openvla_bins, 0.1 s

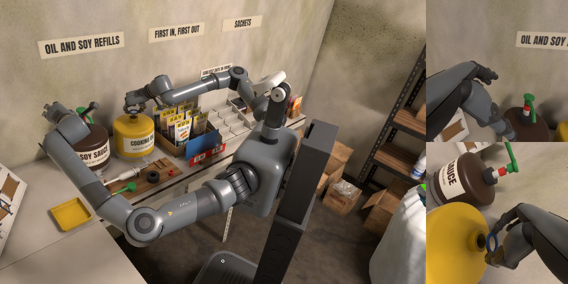R -367 -145 1413, -30 42 85, -95 -3 -32, 24, tips 16 16 124, 25 68 125, 6 45 64, -13 42 57. L -497 -90 1069, -10 9 99, 85 52 4, 96, tips 17 13 122, 29 -106 123, 6 -107 125, -18 -107 121. Base. Camera 957, 11 -81 -57

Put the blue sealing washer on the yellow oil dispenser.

127 131 130 128 128 128 23 128 128 128 128 128 128 128 128 128 128 128 128 128 128 128 128 128 128 255 128 128 128 128 128 128 128 128 128 128 128 128 128 128 128
